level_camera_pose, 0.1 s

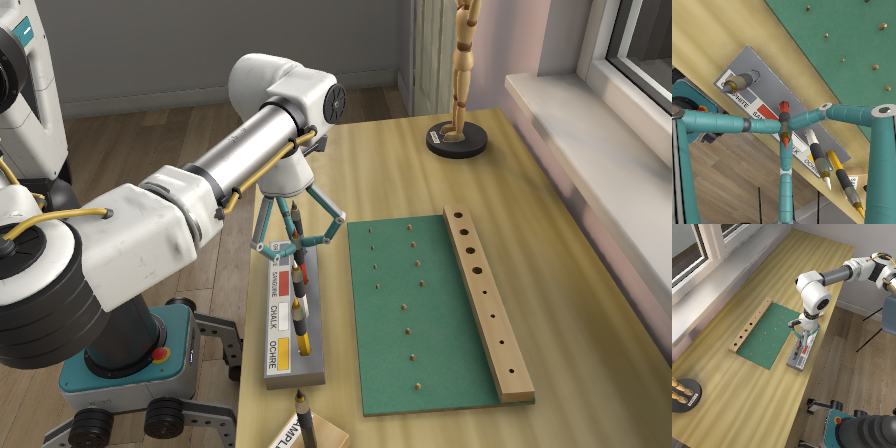R -106 578 602, 1 100 0, 36 0 -93, 11, tips 0 -10 165, 13 5 167, -9 8 167. Base. Camera 1411, -5 65 76, 100 8 0
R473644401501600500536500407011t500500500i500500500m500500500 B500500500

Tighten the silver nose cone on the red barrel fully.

R473644400501600500539500408000t500501499i496499499m503497499
